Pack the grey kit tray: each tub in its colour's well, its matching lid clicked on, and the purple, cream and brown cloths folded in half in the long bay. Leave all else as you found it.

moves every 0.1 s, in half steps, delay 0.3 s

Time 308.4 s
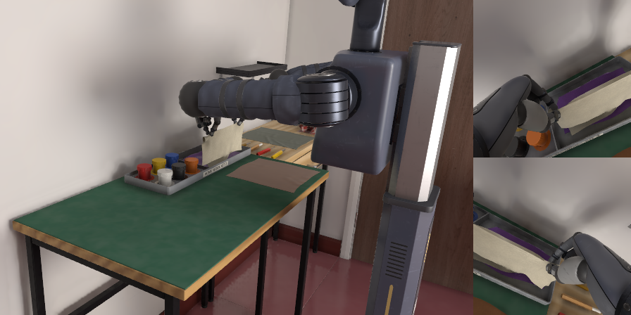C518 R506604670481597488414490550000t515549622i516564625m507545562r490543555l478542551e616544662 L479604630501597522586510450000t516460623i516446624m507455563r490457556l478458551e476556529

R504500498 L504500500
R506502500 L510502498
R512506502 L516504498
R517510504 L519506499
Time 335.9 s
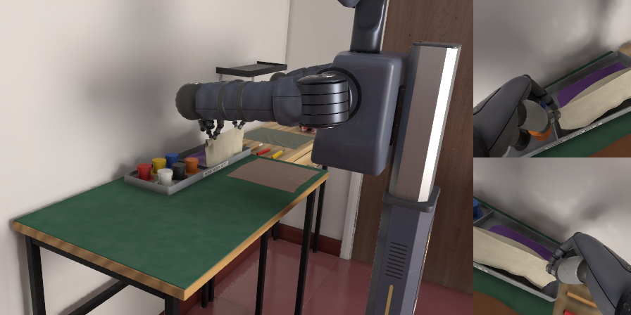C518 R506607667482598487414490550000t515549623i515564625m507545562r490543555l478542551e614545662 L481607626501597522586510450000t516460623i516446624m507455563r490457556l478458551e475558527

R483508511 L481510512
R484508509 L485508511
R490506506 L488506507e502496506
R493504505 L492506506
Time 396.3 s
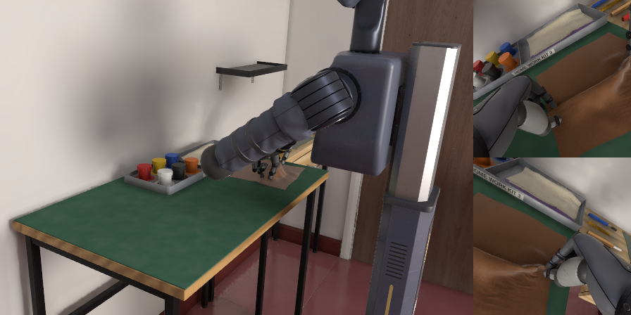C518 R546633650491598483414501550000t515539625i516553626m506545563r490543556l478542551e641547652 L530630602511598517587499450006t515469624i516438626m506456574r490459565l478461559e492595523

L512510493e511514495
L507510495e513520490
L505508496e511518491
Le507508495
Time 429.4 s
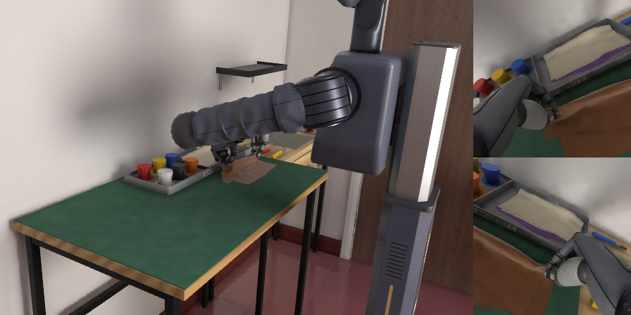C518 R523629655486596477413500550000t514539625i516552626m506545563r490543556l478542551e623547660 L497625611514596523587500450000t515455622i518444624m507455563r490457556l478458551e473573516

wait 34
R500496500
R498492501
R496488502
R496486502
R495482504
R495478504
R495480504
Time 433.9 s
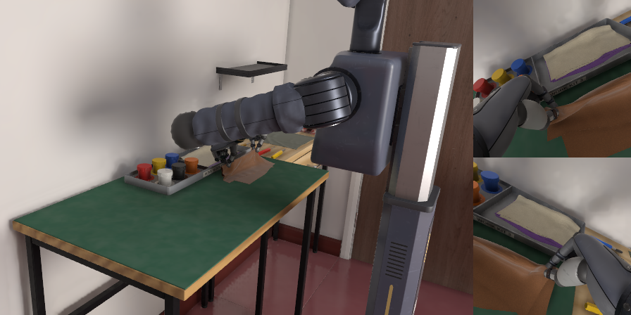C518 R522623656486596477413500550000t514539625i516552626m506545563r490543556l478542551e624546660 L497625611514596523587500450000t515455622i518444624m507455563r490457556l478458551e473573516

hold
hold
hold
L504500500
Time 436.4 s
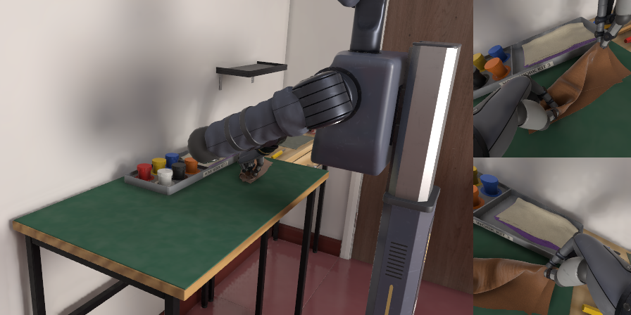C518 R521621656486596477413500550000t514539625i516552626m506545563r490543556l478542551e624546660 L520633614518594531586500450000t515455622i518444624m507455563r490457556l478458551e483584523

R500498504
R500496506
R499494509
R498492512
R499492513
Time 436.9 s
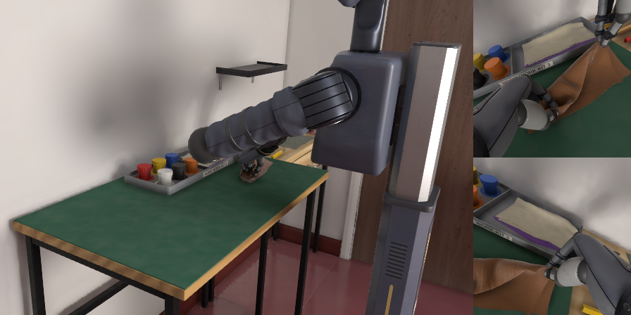C518 R521621657486596477413500550000t514539625i516552626m506545563r490543556l478542551e624546659 L520633614518594531586500450000t515455622i518444624m507455563r490457556l478458551e483584523

R499494513
R500494511
R499494509
hold
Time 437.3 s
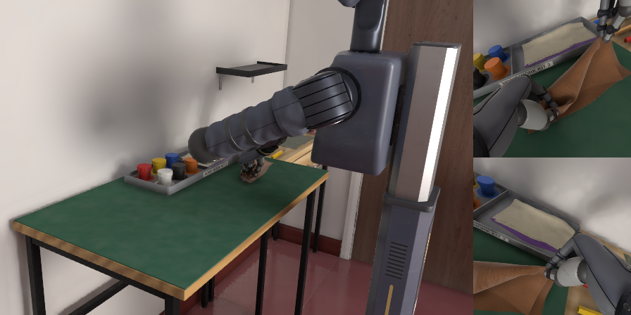C518 R521619659486596477413500550000t514539625i516552626m506545563r490543556l478542551e624546659 L520633614518594531586500450000t515455622i518444624m507455563r490457556l478458551e483584523

hold
R501500502
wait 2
R500498500 L497498499
R501496502 L495488498498500501500
R503494501503500501500 L491476499499500503500e492480506
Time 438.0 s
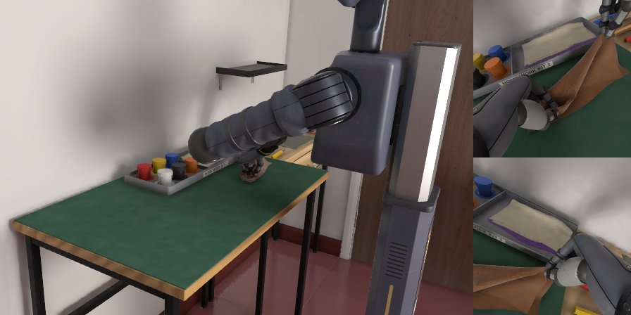C518 R521618661486596477413500550000t514539625i516552626m506545563r490543556l478542551e625545659 L520633614518594531586500450000t515455622i518444624m507455563r490457556l478458551e483584523

R504492498 L489466500500500504500
R506488498503500501500 L487458499498500505500
R508482499503500501500 L482452499496500506500
R506476500503500503500 L478450499
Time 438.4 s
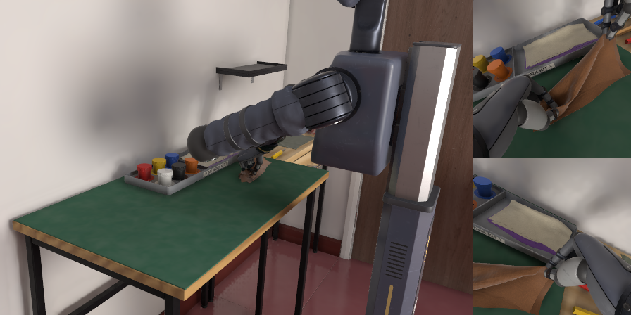C518 R521618661486596477413499550000t514539625i516552626m506545563r490543556l478542551e625545659 L519631614517594530587501450000t515455622i518444624m507455563r490457556l478458551e482582523

R506472500503500503500 L476450499497500503500e486468502
R506470500503500501500 L476452499496500506500e484462504
R506470500503500501500 L476452499496500506500e486464504
R506468500504500500500 L475450502498500505500e489470500
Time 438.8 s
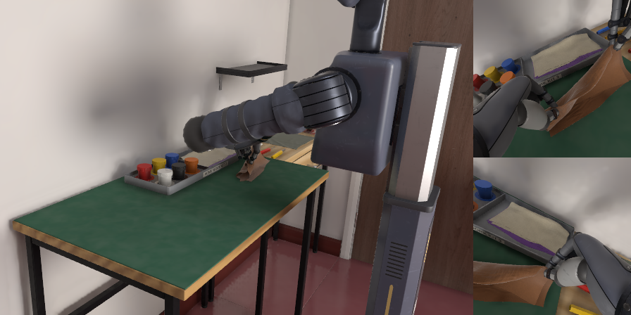C518 R523614661485597480413497550000t514539625i516552626m506545563r490543556l478542551e628545658 L515621613513595528586503450000t515455622i518444624m507455563r490457556l478458551e479576524

R506468500 L475450502498500505500e489468500
R506470500503500501500 L476452499498498505500e490466502
R504468500503500503500 L477452501496498506500
R502466504 L478450505
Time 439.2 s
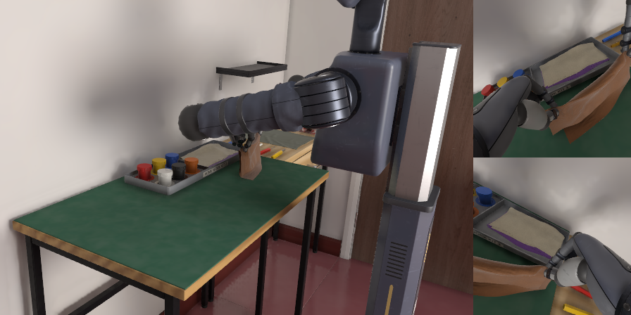C518 R524607661484597483414495550000t514539625i516552626m506545563r490543556l478542551e632545656 L508609614509596526586505450000t515455622i518444624m507455563r490457556l478458551e476567524

R498462505503500501500 L480450510497500503500
R494458507 L479452513498500505500
R494458507504500500500 L478452516498500505500
R493460509 L478452516
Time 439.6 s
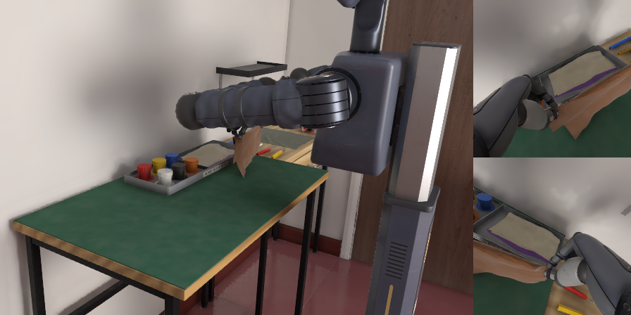C518 R525601662483597484414493550000t514539625i516552626m506545563r490543556l478542551e634545655 L504600614506597524586507450000t515455622i518444624m507455563r490457556l478458551e474562525

R489462511503500501500 L478454516500500504500e501468508
R482474514 L475470517e500472506
R476486516 L473484518
R478494514 L476496515
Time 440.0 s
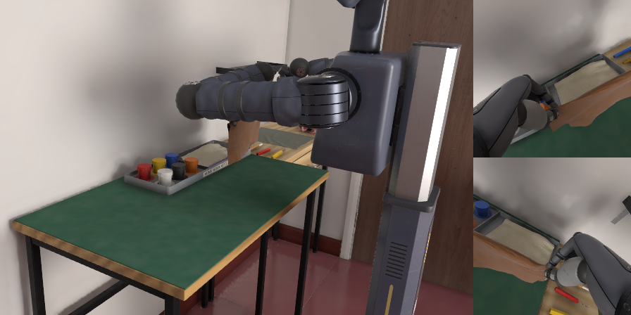C518 R524591663482597487414491550000t513539625i516552626m506545563r490543556l478542551e634545656 L499589617503597522586509450000t515455622i518444624m507455563r490457556l478458551e474556527

R483498511 L482498510
R492500506 L492500506
R498500501501500502500
hold
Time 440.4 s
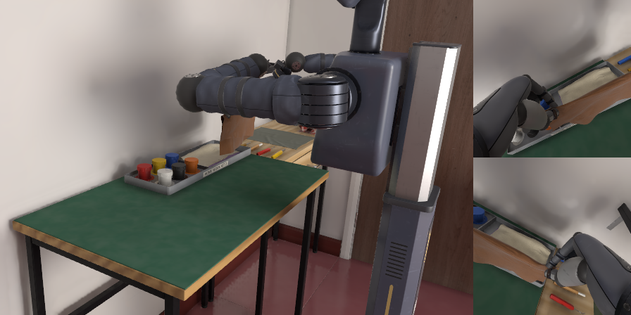C518 R519588667482598487414491550000t512539625i517552626m506545563r490543556l478542551e629543658 L493585621502598522586510450000t515455622i518444624m507455563r490457556l478458551e474552528

hold
R500500500 L499500498
hold
hold
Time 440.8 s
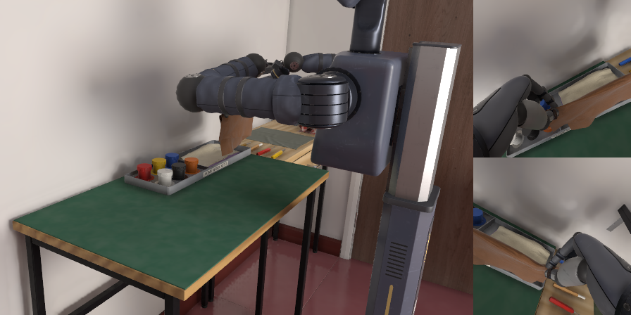C518 R518588667481597487414490550000t512539625i517552626m506545563r490543556l478542551e629543658 L493585622502597522586510450000t515455622i518444624m507455563r490457556l478458551e475552528

hold
hold
hold
hold
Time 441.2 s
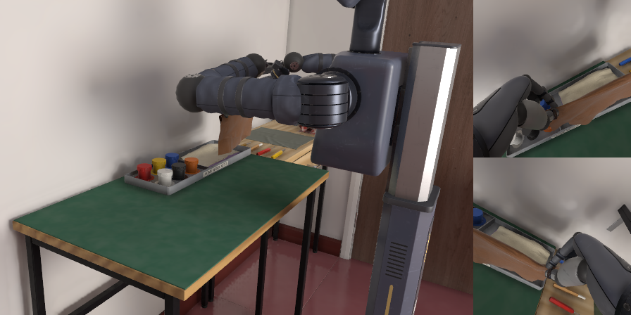C518 R518588667481597487414490550000t512540625i517552626m506545563r490543556l478542551e629543658 L493585621502597522586510450000t515455622i518444624m507455563r490457556l478458551e474552528

hold
hold
hold
hold
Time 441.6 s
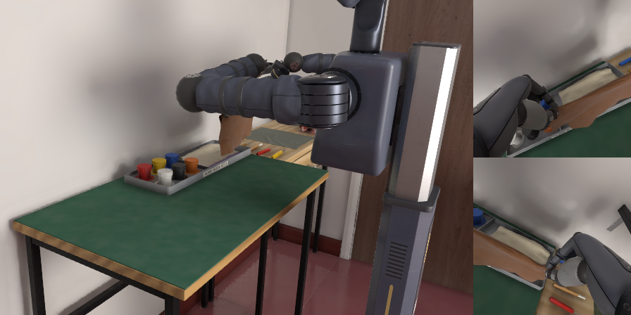C518 R518588667481597487414490550000t512540625i517552626m506545563r490543556l478542551e629543658 L493585621502597522586510450000t515455622i518444624m507455563r490457556l478458551e474552528

hold
hold
hold
hold
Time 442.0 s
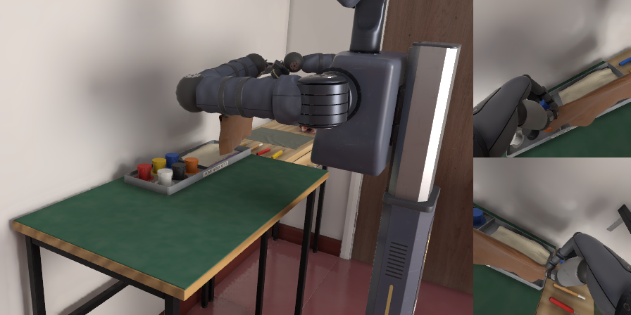C518 R518588667481597487414490550000t512540625i517552626m506545563r490543556l478542551e629543658 L493585621501597522586510450000t515455622i518444624m507455563r490457556l478458551e474552528

R498502501 L498500501
R495506504 L495502504
R492510506 L490502506
R488512507 L487504510
R485514511 L484506513
R483516511 L482506514
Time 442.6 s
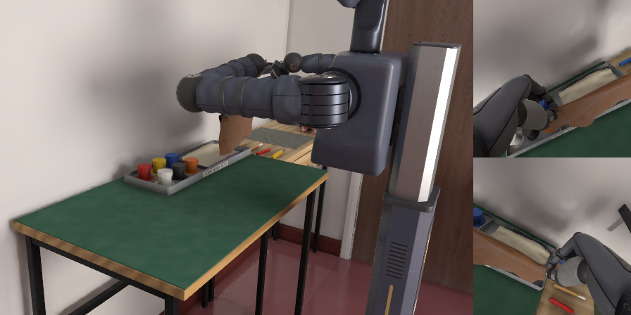C518 R517589668481597487414490550000t512540625i517552626m506545563r490543556l478542551e628543658 L492585622501597522586510450000t515455622i518444624m507455563r490457556l478458551e475552528

R481518512e480492504 L482506514
R481520512 L482506514
R485516511 L483506511
R488514507 L485504511
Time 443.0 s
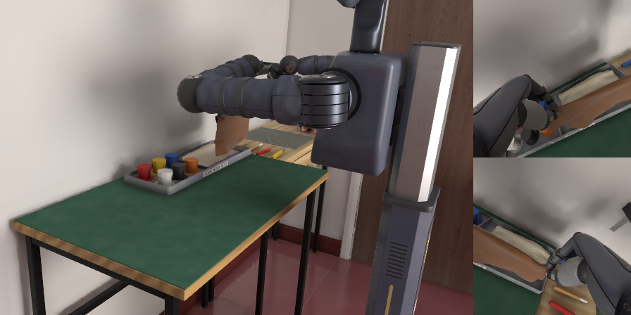C518 R514592670481597487414490550000t512540625i517552626m506545563r490543556l478542551e624542660 L488586625502597522586510450000t515455622i518444624m507455563r490457556l478458551e475553529

R490508506 L490502508
R493506505 L493502505
hold
hold
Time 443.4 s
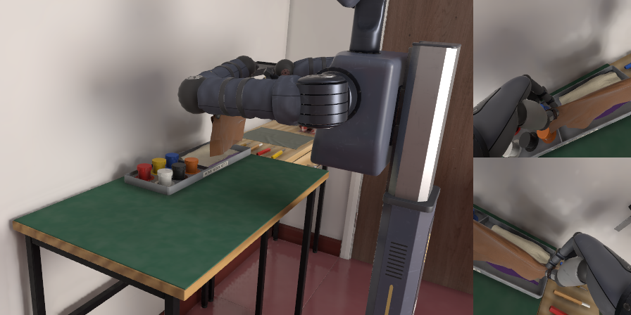C518 R511595672481597487414490550000t512540625i517552626m506545563r490543556l478542551e621542660 L485588628502597522586510450000t515455622i518444624m507455563r490457556l478458551e476553529

R500500500
hold
hold
hold
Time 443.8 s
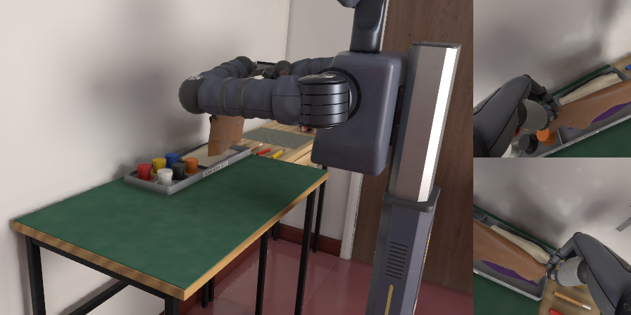C518 R510596673481597487414490550000t512540625i517552626m506545563r490543556l478542551e620542661 L484588628502597522586510450000t515455622i518444624m507455563r490457556l478458551e476553530

hold
L500498500
hold
hold
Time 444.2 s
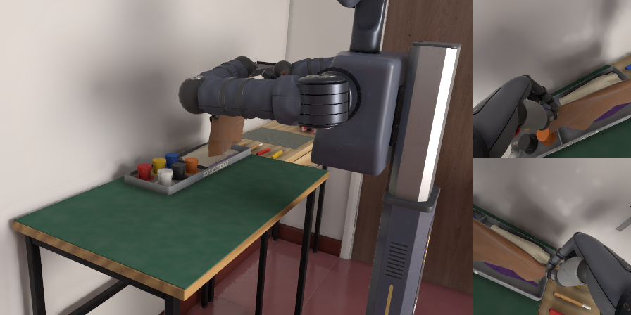C518 R510596673481597487414490550000t512540625i517552626m506545563r490543556l478542551e620542661 L484588628501597522586510450000t515455622i518444624m507455563r490457556l478458551e476553530

hold
hold
R502504499 L499504498
R501508497 L499510498
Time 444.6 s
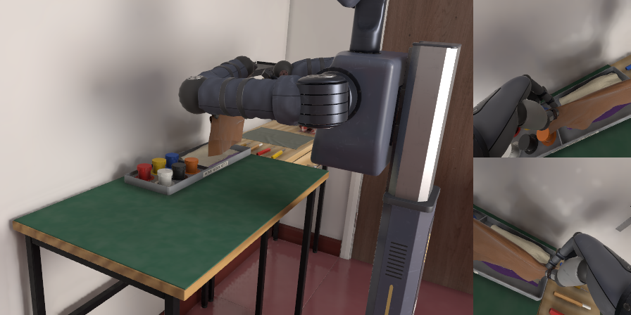C518 R510596673481597487414490550000t512540625i517552626m506545563r490543556l478542551e620542661 L484588628501597522586510450000t515455622i518444624m507455563r490457556l478458551e476553530

R503514497 L499514498
R503518497 L502518499
R505524496 L502524499
R505528496 L499528498e498506496
R498526501 L492528501
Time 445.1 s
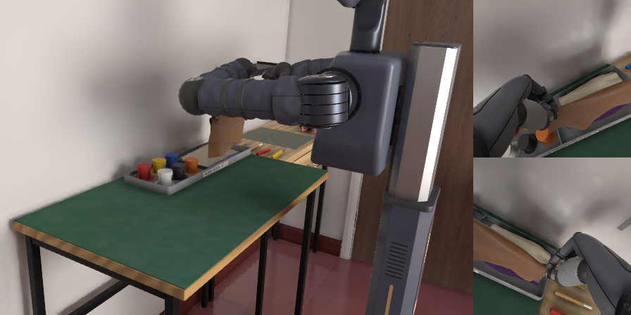C518 R510598673481597487414490550000t512540625i517552626m506545563r490543556l478542551e620542661 L484590628502597522586510450000t515455622i518444624m507455563r490457556l478458551e476554529

R491522504 L487524505
R482518510 L482520510
R479514513 L479518511
R479510513 L477516512
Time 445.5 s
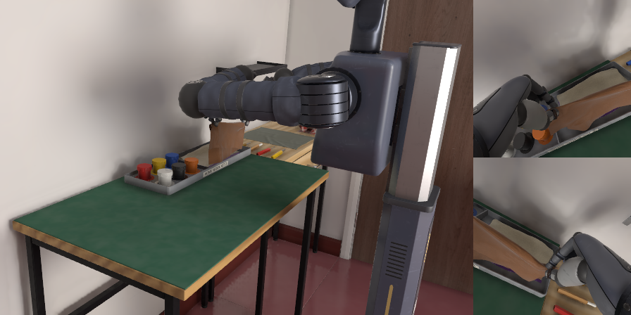C518 R511603672481597487414490550000t512540625i517552626m506545563r490543556l478542551e620543661 L484595628501597522586510450000t515455622i518444624m507455563r490457556l478458551e476556529

R482508510 L479516511
R485504511 L480518510
R485502511 L482520510
R488502507 L484518509
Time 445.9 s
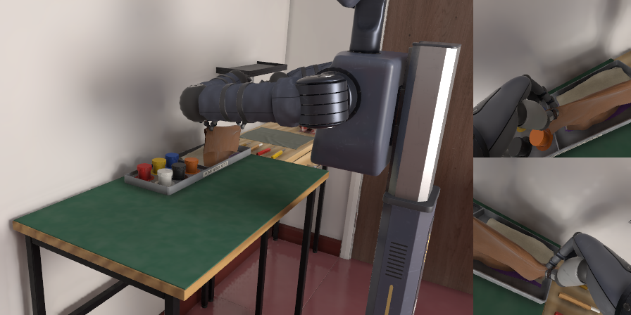C518 R507607675481597487414490550000t512540625i517552626m506545563r490543556l478542551e615543662 L479600631502597522586510450000t515455622i518444624m507455563r490457556l478458551e477558530

R492502506 L486516508
R493500505 L489510505
R495500504 L493506503
hold
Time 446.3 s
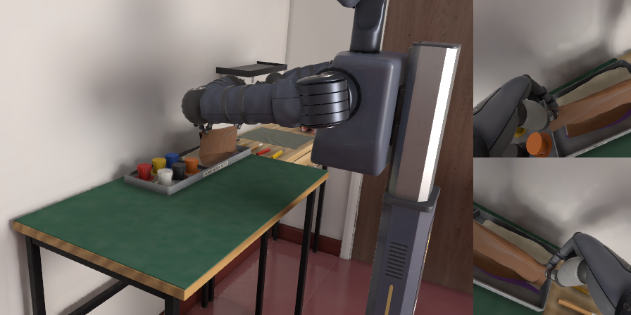C518 R503608677481597487414490550000t512540625i517552626m506545563r490543556l478542551e611543663 L475604633502598522586510450000t515455622i518444624m507455563r490457556l478458551e478561531

hold
hold
L500500500
hold
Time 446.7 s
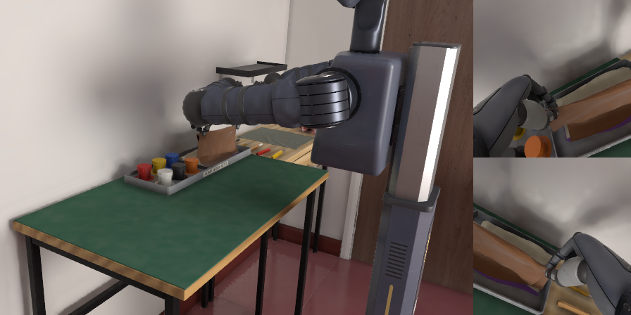C518 R502608678481597487414490550000t512540625i517552626m506545563r490543556l478542551e610544663 L474605634502597522586510450000t515455622i518444624m507455563r490457556l478458551e478561531

hold
hold
hold
hold
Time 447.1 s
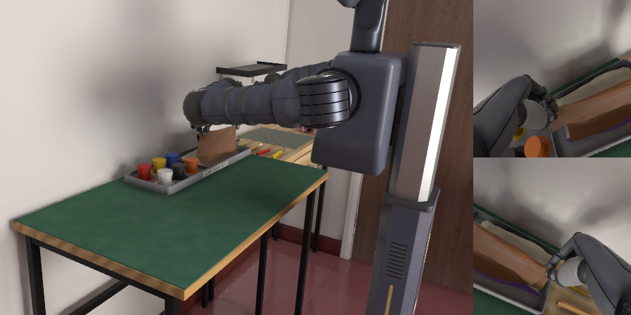C518 R503608678481597487414490550000t512540625i517552626m506545563r490543556l478542551e610544663 L474605634501597522586510450000t515455622i518444624m507455563r490457556l478458551e478561531

L504500498
R503498501 L506500498
R503496501 L509502496
R504496500 L511502495
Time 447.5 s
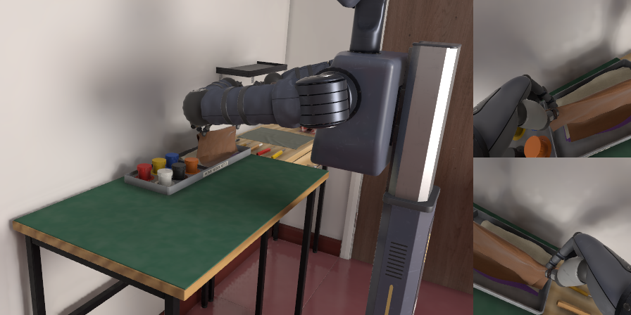C518 R503608678481597487414490550000t512540625i517552626m506545563r490543556l478542551e610544663 L474605634502597522586510450000t515455622i518444624m507455563r490457556l478458551e478561531

R505496502 L515502494
R506496504 L517504495
R506496504 L520508496
R508498503 L518510497
